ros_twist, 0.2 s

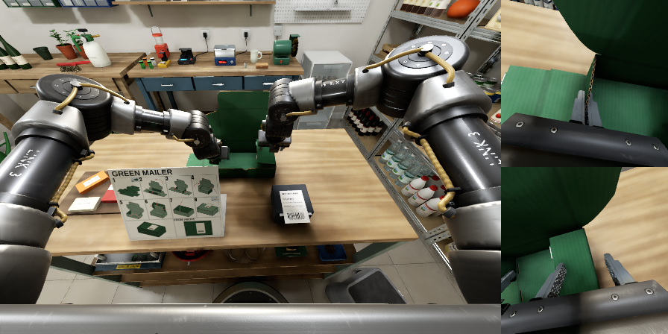R 636 -84 963, 49 -2 -87, -4 -100 0, 71. L 658 137 890, 60 -3 -80, -5 -100 0, 2. Base. Head 0 49. Camera 127 1 1420, 66 0 -75, 0 -100 0

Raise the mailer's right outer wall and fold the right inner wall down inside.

right_twist: {linear: {x: 0.003, y: 0.006, z: -0.002}, angular: {x: 0.00, y: 0.00, z: 0.00}}
right_gripper: {position: 0.071}
left_twist: {linear: {x: 0.000, y: 0.000, z: 0.000}, angular: {x: 0.00, y: 0.00, z: 0.00}}
left_gripper: {position: 0.000}
cmd_vel: {linear: {x: 0.000, y: 0.000}, angular: {z: 0.00}}
head: {pan: 0.00, tilt: 0.00}
